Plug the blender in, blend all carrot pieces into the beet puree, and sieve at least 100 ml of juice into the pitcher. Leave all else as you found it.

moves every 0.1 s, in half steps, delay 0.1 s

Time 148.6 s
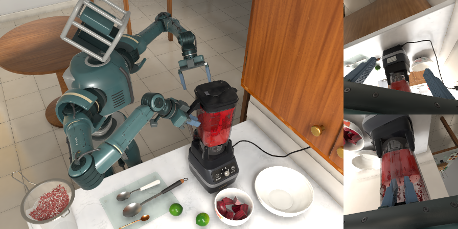C542 R520708471570567525466500594016e433692403 L526727550522580444596471496107e486698651

R497450505 L547448554525488508500
R495446505506500484500 L550444555527486507500e530466473
R493446504506500482500 L550446555527486507500
R494454502504500484500 L544450550525488508500
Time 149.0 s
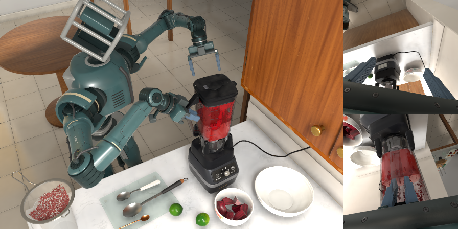C542 R519701472572564527466499594016e433690403 L537715561521590462597477500107e492693646

R496468501 L532464537518492506500
R499484502 L521478524513494501500
L509490512
R498488501505500486500
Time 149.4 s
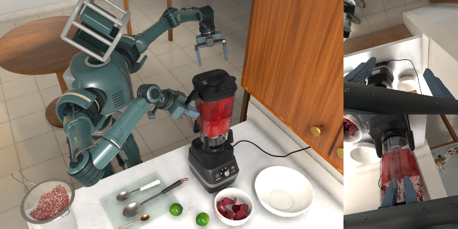C542 R519697472573563527466500594016e433689403 L544709568520595475598480503107e497688641

R498486501505500486500 L498500501500500500500
R498486501505500486500
hold
hold
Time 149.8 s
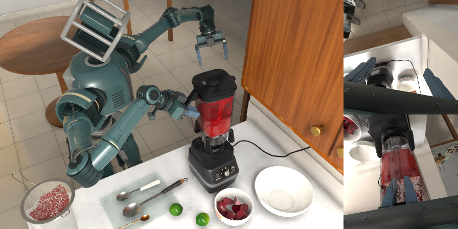C542 R519697472574561527466500594016e433689403 L544709568520595475598481503107e497687641

R496486501503500489500
hold
R503486510
R510488524503502489500
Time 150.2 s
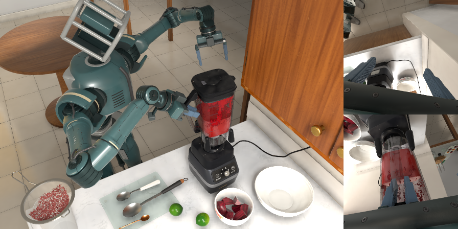C542 R519697472574561527466500594016e432689403 L544709568520595475598480503107e497687641

R520488544504504491500e549478522
R532488566502504493500e573468541 Le496498499
R540488583503504495500e583468557 L497500503
R541492584503506495500
